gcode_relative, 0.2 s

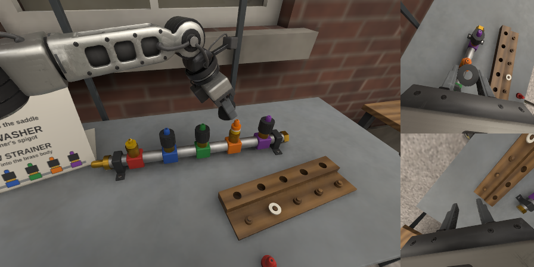R 320 -460 989, 0 0 -100, 41 91 0, 42. L 510 -107 996, 17 -50 -85, -95 -31 0, 40. Base. Camera 124 -7 1248, 76 -6 -65, -8 -100 0

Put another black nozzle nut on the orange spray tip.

T2 G91 G1 X4.5 Y-16.6 Z-1.3 A0.0 B0.0 C0.0 S34.1
